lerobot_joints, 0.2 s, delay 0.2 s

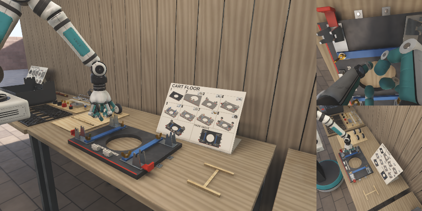R joints 28 22 122 -1 36 32, 446 -203 114, -1 0 -100, 51 -86 0, 20, tips 0 1 146, 26 -8 108, 16 22 109, -16 22 108, -26 -8 109. Torso joints 693. Base. Camera -150 -1007 464, 77 57 -28, 60 -80 1
{"j1.pos": 27.6, "j2.pos": 22.4, "j3.pos": 122.1, "j4.pos": -0.5, "j5.pos": 35.6, "j6.pos": 32.4, "grip.pos": 13, "thumb_x.pos": 0.0, "thumb_y.pos": 0.5, "thumb_z.pos": 146.2, "index_x.pos": 25.7, "index_y.pos": -8.5, "index_z.pos": 108.3, "middle_x.pos": 15.9, "middle_y.pos": 21.9, "middle_z.pos": 108.5, "ring_x.pos": -15.8, "ring_y.pos": 22.0, "ring_z.pos": 108.4, "little_x.pos": -25.6, "little_y.pos": -8.5, "little_z.pos": 108.6, "t1.pos": 692.6, "forward.pos": 0.0, "left.pos": 0.0, "turn_left.pos": 0.0}

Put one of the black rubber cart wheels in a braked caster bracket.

{"j1.pos": 27.6, "j2.pos": 22.4, "j3.pos": 122.1, "j4.pos": -0.4, "j5.pos": 35.5, "j6.pos": 32.4, "grip.pos": 51, "thumb_x.pos": 0.0, "thumb_y.pos": -59.6, "thumb_z.pos": 155.9, "index_x.pos": 75.0, "index_y.pos": -24.5, "index_z.pos": 144.1, "middle_x.pos": 35.9, "middle_y.pos": 49.0, "middle_z.pos": 146.2, "ring_x.pos": -35.9, "ring_y.pos": 49.2, "ring_z.pos": 146.1, "little_x.pos": -72.8, "little_y.pos": -23.5, "little_z.pos": 145.2, "t1.pos": 692.6, "forward.pos": 0.1, "left.pos": -0.2, "turn_left.pos": 0.0}
